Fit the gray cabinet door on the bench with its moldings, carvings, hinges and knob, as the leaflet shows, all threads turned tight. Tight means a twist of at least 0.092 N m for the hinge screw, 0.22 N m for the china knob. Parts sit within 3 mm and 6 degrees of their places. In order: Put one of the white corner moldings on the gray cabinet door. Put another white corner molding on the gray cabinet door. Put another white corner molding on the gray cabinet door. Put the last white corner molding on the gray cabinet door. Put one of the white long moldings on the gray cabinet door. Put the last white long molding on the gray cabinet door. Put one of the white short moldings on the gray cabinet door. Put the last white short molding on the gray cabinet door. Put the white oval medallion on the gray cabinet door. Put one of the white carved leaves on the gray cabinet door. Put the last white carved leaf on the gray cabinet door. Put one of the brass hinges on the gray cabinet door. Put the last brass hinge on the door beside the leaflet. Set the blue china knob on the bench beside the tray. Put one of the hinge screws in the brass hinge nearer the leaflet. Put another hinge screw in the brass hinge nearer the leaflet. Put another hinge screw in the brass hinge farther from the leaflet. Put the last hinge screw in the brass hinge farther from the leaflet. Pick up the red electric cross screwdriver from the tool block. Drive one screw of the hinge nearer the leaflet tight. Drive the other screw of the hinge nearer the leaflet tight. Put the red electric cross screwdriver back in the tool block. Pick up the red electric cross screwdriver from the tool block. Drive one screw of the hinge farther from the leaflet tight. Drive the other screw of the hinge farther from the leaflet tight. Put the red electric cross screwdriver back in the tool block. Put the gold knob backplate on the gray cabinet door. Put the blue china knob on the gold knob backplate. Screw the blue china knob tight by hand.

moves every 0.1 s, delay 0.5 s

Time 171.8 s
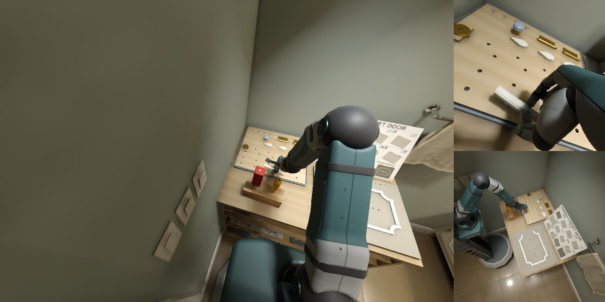C551 R565694373474596501551513585003t518533607i518558608m506544563e561559313

R553501475500513499500
R552502475500513499500
R551503476500513500500
R548503477500512500500
R544503479500510499500
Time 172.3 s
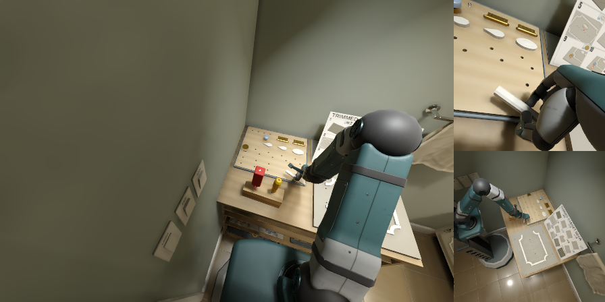C551 R591694362474596506569514571003t518533607i518558608m506544563e575557307

R537504482500508499500
R530505486500507500500
R523505489500505500500
R516507491499503500500
R511508494500502500500
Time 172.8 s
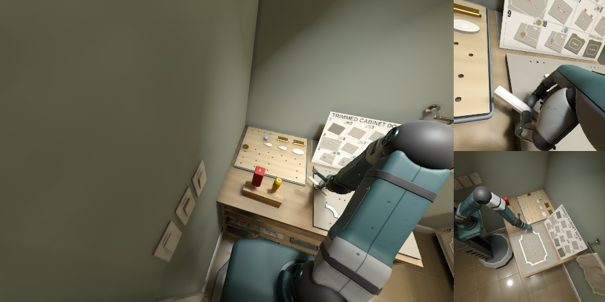C551 R617695350477596512584514553003t518533607i518558608m506544563e588559300

R506509497
R502509498
R500507499
R500504500
R500502500500500500500
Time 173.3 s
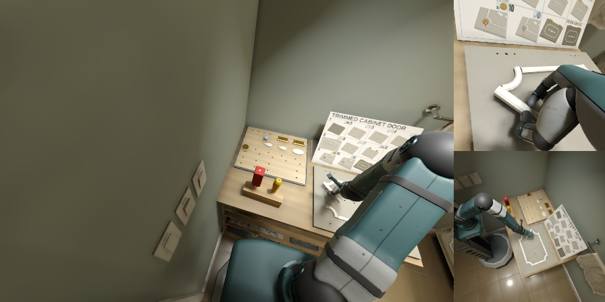C551 R631698344478597514589514543003t518533607i518558608m506544563e596562297

hold
hold
hold
hold
R500500501t498505497m500501499
